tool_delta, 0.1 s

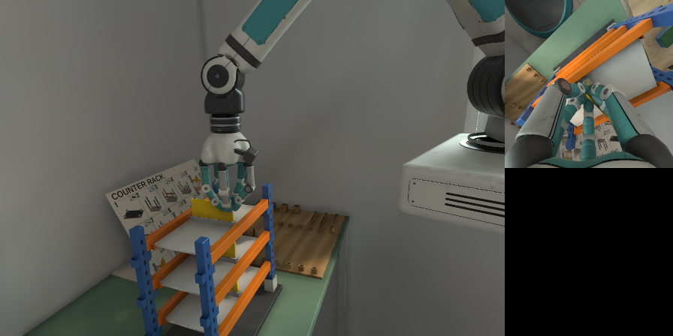R -61 242 615, -3 100 -3, -91 -2 41, 10, tips 0 -14 145, 8 -4 147, 8 8 146, -8 10 145, -7 -3 147. Base. Camera 1368, -1 26 96, 100 5 0

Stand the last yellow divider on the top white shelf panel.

R499500502500500500490t501504498i494503496m493493494r505497497l510501494
